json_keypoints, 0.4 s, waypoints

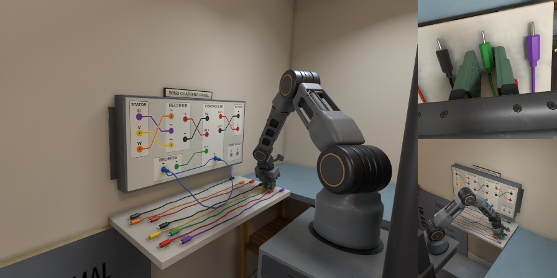R 440 -325 19, 0 -43 -90, -100 0 0, 21. Base. Camera -62 615 378, 69 -71 -15, -72 -70 3
{"arm": {"points": [440.7, -273.7, 127.5, 460.5, -324.9, 18.9, 419.9, -324.9, 19.1]}, "base": [0.0, 0.0, 0.000]}

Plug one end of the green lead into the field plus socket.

{"arm": {"points": [441.2, -274.0, 125.6, 450.3, -325.0, 16.9, 430.3, -324.9, 17.1]}}
